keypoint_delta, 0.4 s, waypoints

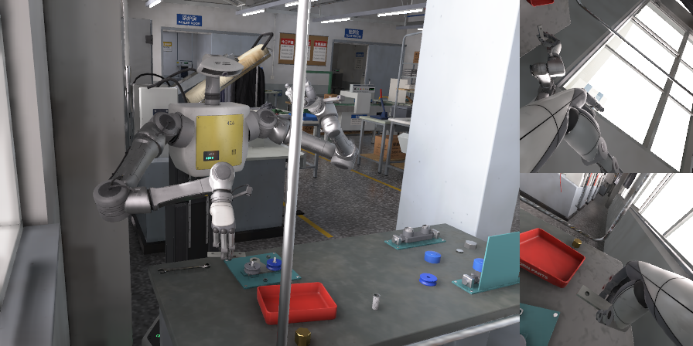R -74 550 1146, 0 100 0, 11 0 -99, 17, tips 16 32 134, 25 65 136, 7 65 136, -11 46 60. L 122 48 1458, -49 -83 -25, 43 -48 77, 74, tips 9 10 133, 17 -112 134, 7 -47 80, -11 -43 71. Camera 678, 1 25 97, 100 -4 0

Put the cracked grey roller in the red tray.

R500500500501500485498500514t498520494i498490497m499489495r500499500 L522576393654511419627490438t500500500i501500501m500500500r500500500
